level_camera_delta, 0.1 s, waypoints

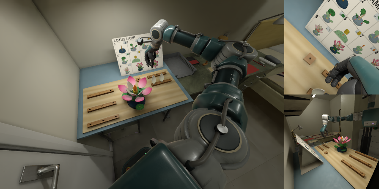R 57 419 534, 16 94 -29, -42 34 84, 19, tips 15 30 125, 24 64 125, 7 64 125, -10 40 66, -21 39 60. Base. Head -37 55. Camera 623, 0 82 57, 100 0 0

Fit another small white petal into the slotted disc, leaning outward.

R513522511500507499501t500500500i499500500m500500500r500501500l500501499 B501500500 E501500
